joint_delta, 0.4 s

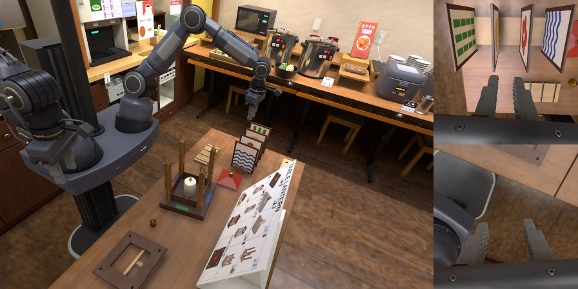R joints -1 -20 -3 129 -22 72 -21, 241 -281 312, 0 0 -100, 45 -89 0, 42. L joints 11 31 -9 77 -17 67 -17, 512 403 249, 0 3 -100, -8 -100 -3, 18. Torso joints 584. Base. Camera 733 -510 772, -30 74 -61, 89 45 11

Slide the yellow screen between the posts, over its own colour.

R500499500500500500500500 L525522490456514511506500 B500500500
